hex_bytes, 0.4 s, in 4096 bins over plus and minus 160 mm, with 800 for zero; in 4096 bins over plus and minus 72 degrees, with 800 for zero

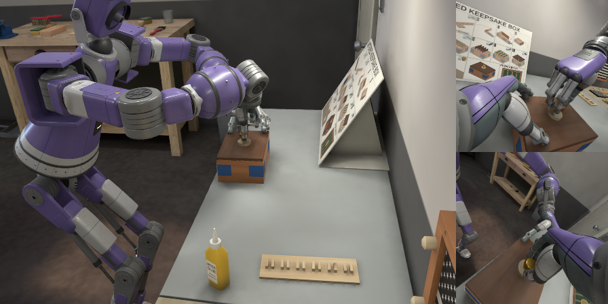R 13 529 1139, -1 100 0, -5 0 100, 25, tips 15 27 125, 24 66 126, 7 67 125, -10 40 66. L 24 553 1206, -9 61 -79, -98 7 17, 87, tips 19 4 125, 23 -99 126, 9 -98 125, -10 -41 65. Base. Camera 1507, -3 46 89, 100 6 0

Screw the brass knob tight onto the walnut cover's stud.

8078018037FF805A83F157F57FC8018037E77F98007BB800800800800800800800800800800134800800800800800800800800800800800800800800800
